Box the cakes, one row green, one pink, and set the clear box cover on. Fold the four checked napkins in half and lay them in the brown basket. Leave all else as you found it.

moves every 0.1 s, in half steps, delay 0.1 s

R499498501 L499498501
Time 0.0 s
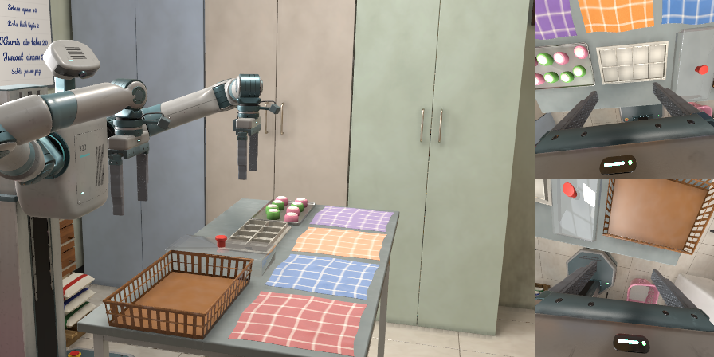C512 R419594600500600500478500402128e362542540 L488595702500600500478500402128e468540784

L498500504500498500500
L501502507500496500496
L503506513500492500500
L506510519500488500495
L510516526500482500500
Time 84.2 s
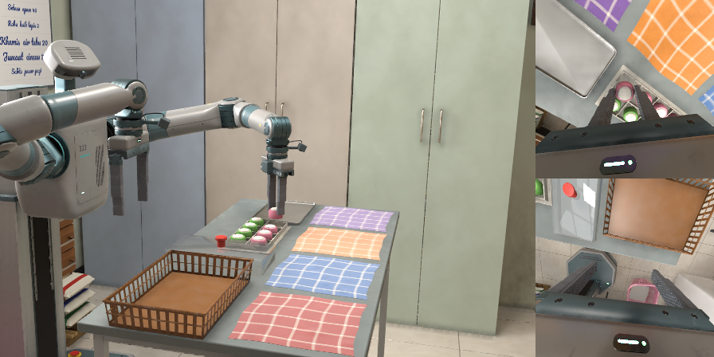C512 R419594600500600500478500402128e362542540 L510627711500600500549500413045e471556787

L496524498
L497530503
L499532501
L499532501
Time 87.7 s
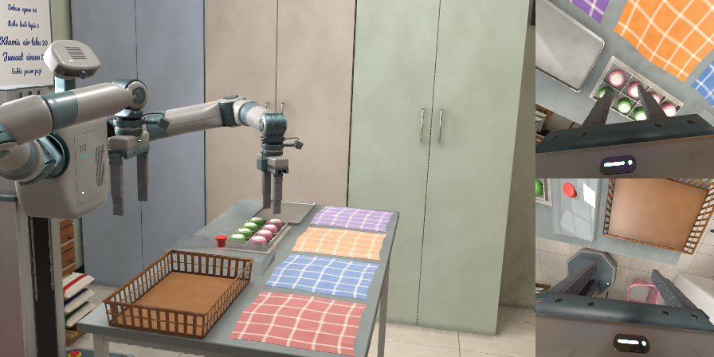C512 R419594600500600500478500402128e362542540 L506623702500600500541500409057e472554782

L448472405500530500500
L445476402500530500500e508482415
L446480400500530500500
L446484403499530499500
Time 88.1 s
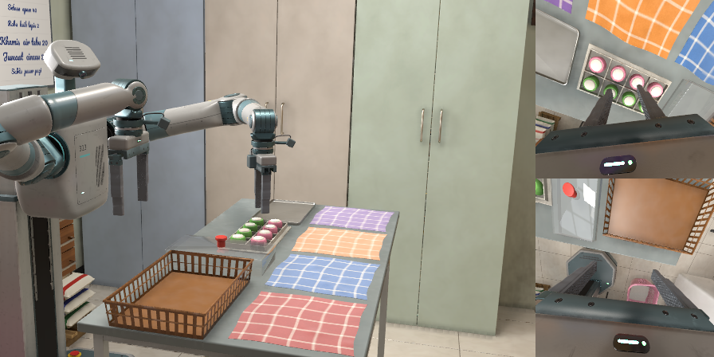C512 R419594600500600500478500402128e362542540 L498619687500600500526500403057e474551770

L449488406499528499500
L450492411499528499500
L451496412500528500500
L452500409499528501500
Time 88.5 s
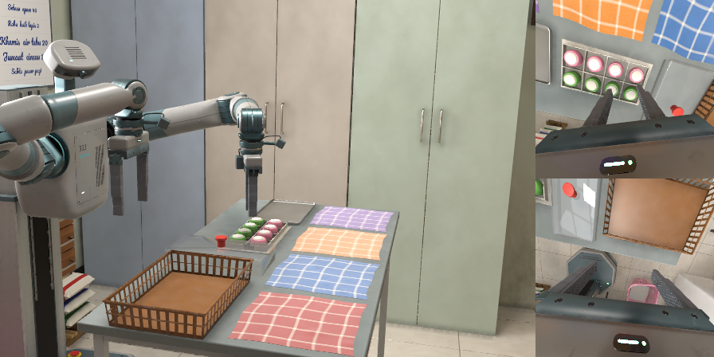C512 R419594600500600500478500402128e362542540 L490617672501600500511500401057e474549757

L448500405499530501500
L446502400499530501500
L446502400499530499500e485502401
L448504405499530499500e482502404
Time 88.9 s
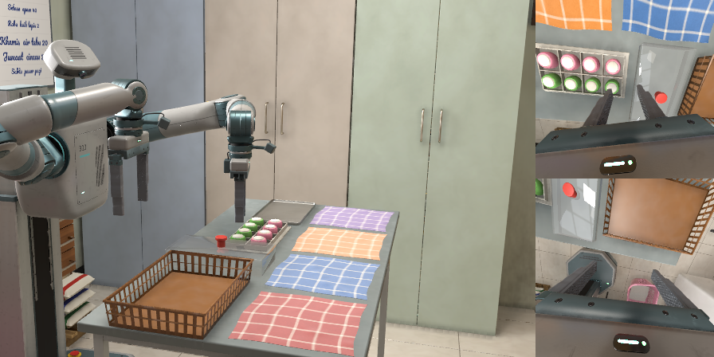C512 R419594600500600500478500402128e362542540 L482618657500600500494500400057e473550743

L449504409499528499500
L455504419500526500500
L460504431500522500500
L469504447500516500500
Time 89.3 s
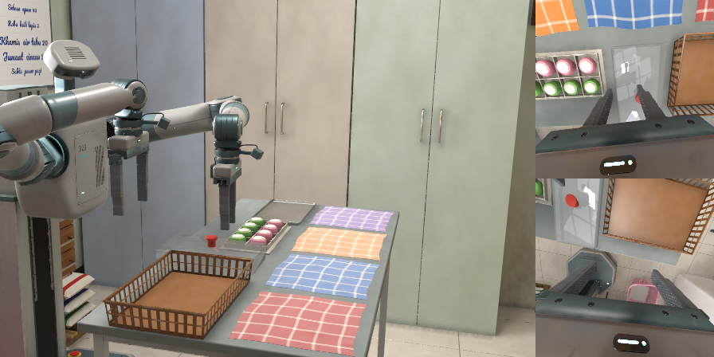C512 R419594600500600500478500402128e362542540 L475619642500600501479501402057e470550729

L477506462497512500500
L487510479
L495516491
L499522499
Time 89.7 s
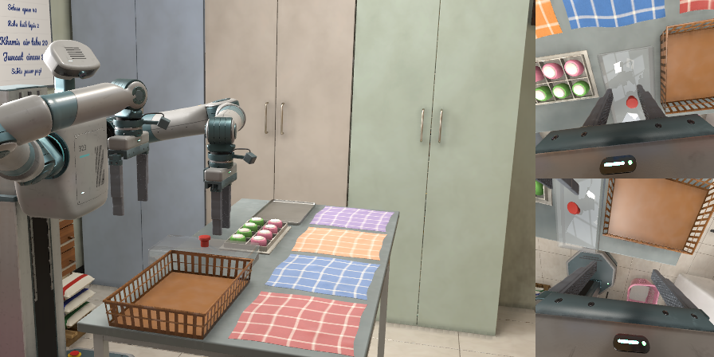C512 R419594600500600500478500402128e362542540 L471620636500600500473500404057e468551721

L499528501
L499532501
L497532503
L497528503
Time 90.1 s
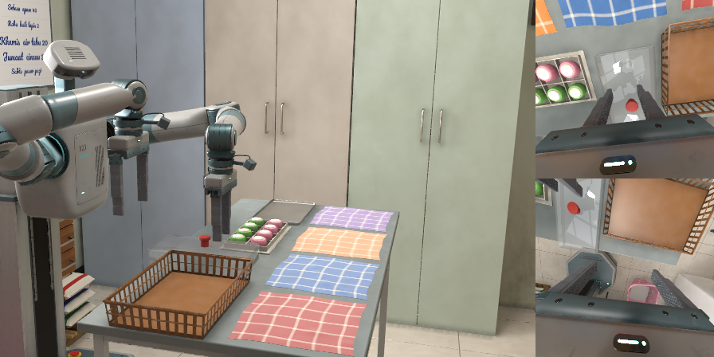C512 R419594600500600500478500402128e362542540 L471625636500600500473500404057e469554721

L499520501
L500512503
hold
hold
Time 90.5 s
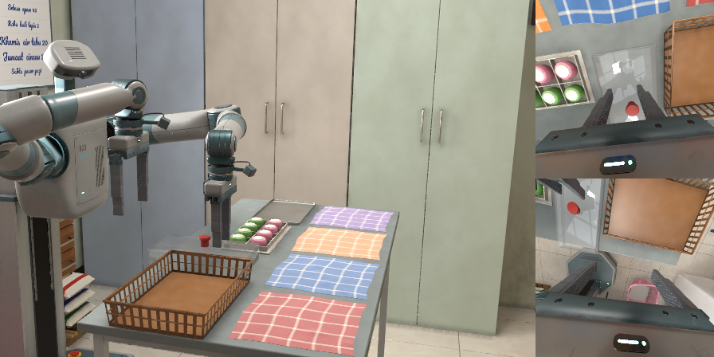C512 R419594600500600500478500402128e362542540 L471628636500600500473500404057e469556721

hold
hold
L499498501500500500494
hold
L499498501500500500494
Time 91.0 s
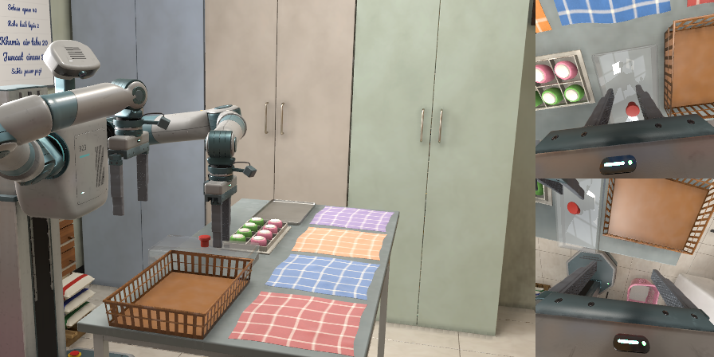C512 R419594600500600500478500402128e362542540 L471629636500600500473500404051e469557721

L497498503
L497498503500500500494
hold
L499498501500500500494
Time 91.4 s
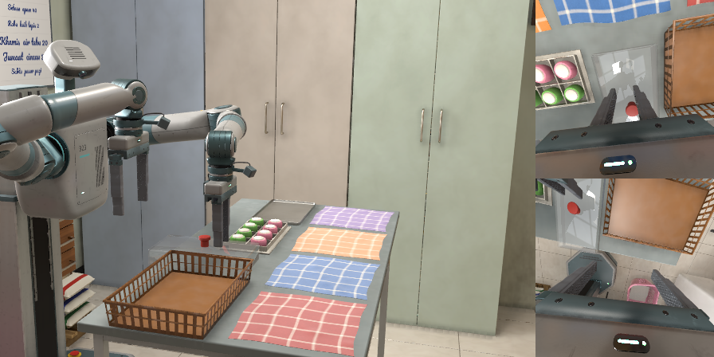C512 R419594600500600500478500402128e362542540 L471629636500600500473500404040e469557721

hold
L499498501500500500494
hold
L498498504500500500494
